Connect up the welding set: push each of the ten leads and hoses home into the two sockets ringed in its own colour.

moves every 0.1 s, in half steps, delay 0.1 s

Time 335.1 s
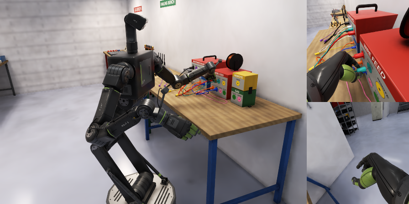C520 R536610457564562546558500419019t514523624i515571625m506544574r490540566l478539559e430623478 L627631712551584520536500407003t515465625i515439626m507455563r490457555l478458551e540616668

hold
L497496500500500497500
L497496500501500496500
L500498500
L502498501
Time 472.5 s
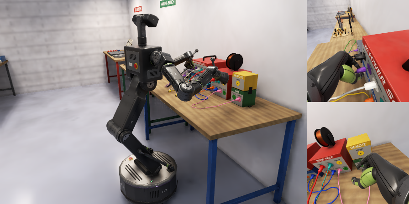C520 R620612652500562579600500500019t515523624i515571625m506543574r490540566l479539560e542603561 L596621802549584523542501409004t517467624i516441625m507455562r489457555l478458551e511604755

L494498501500516500500
L497500500500514500500t501485495r500500501
L499498502500508500500
hold
hold
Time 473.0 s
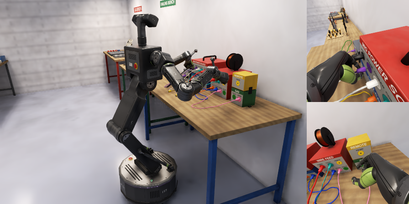C520 R619612652500562579600500500019t515523624i515571625m506543574r490540566l479539560e542603561 L596621802551584517531501405004t517467624i516441625m507455562r490457556l478458551e508607757

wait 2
L499496502500502500500
L500496503499504502500t500486495i503515494
L499496504
L502498504
L503498502
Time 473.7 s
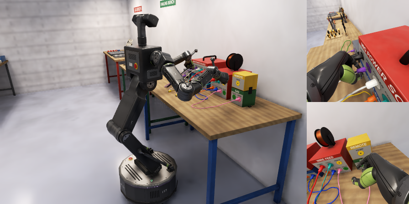C520 R620612652500562579600500500019t515523624i515571625m506543574r490540566l479539560e542603561 L597621803550585516530500405004t516467624i516441625m507455562r490457556l478458551e508606757

L503496502
L502496501t502483495i502516494
Lt503480493i503519492
Lt504476491i503523490
Lt505473489i504526488
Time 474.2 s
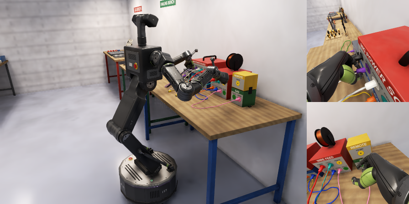C520 R619612652500562579600500500019t515523624i515571625m506543574r490540566l479539560e542603561 L597621803550585516530500405004t514467624i517441625m507455562r490457556l478458551e509605757

Lt506471487i502529485
Lt508473488i501527486
Lt509481493i502519492r500500499
Lt509486496i501514495
Lt509485495i501515494
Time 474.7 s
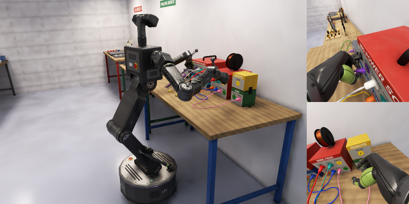C520 R620612652500562579600500500019t515523624i515571625m506543574r490540566l479539560e542603561 L598621803550585516530500405003t512466623i518441625m507455562r490457556l478458551e509605757

Lt508481493i500520491
Lt508476491i503523490
Lt508473489i504525488
Lt509470487i505528486
Lt510467484i506531483
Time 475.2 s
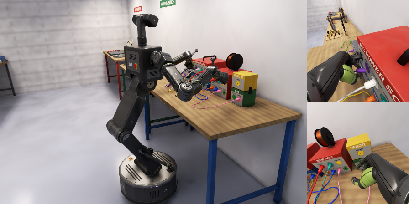C520 R620612652500561579600500500019t515523624i515571625m506543574r490540566l479539560e542603561 L598621803550585516530500404004t514467623i517442625m507455562r490457555l478458551e509605757

L492498501
L490498500
L491498498i506530484
L492494497t502476490i505523489
Lt498485495i503516494m500499499r500499499
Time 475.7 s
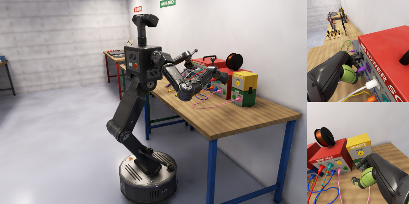C520 R620612652500562579600500500019t515523624i515571625m506543574r490540566l479539560e542603561 L597621803550585516530500405003t521466623i516442625m507455562r490457555l478458551e508606757

Lt496487496i502514495r500499500
hold
Lm500500501
hold
L497498500
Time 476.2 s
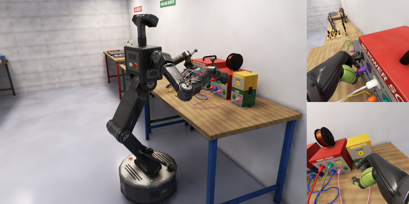C520 R620612652500562579600500500019t515523624i515571625m506543574r490540566l479539560e542603561 L596621802550585516530500405005t518467624i516441625m507454562r490456556l478458550e508606757

L497498500499502502500
L499498502498504503500
L500498503498504503500
L500498503
L502498501
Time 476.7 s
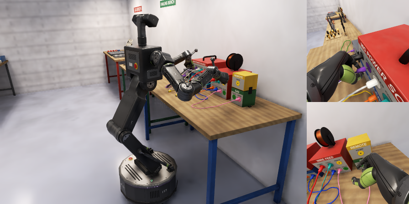C520 R620612652500562579600500500019t515523624i515571625m506543574r490540566l479539560e542603561 L597621803549586514528500404005t518467624i516441625m507454562r490456556l478458551e508605758

L502498501
L502496501t499485495
hold
Lt500484495i503517494r500501500
Lt501480493i504520492
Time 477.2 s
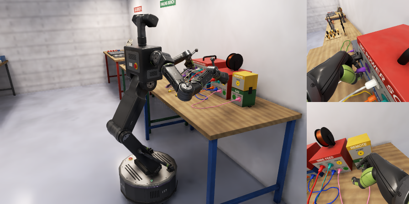C520 R619612652500562579600500500019t515523624i515571625m506543574r490540566l479539560e542603561 L597620803549586514528500404005t516467624i516441625m507454562r490456556l478458551e509604757

Lt501483494i503518493
Lt501480493i503521491
Lt503478491i503524489
Lt503486496i503516494r500499500
Lt503483494i503519492
